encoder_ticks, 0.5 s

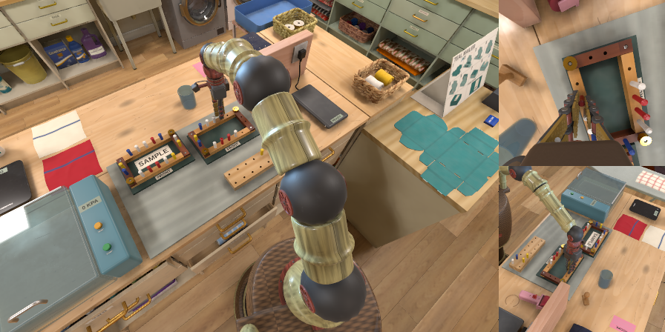R joints -10 43 20 57 1 60 92, 771 140 73, 0 1 -100, -99 -15 0, 11. Torso joints 246. Camera 44 178 841, 49 -12 -86, -22 -97 0
1929,2534,2280,2697,2054,2726,3090,11,246

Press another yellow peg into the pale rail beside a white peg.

1929,2529,2285,2703,2052,2718,3092,26,246
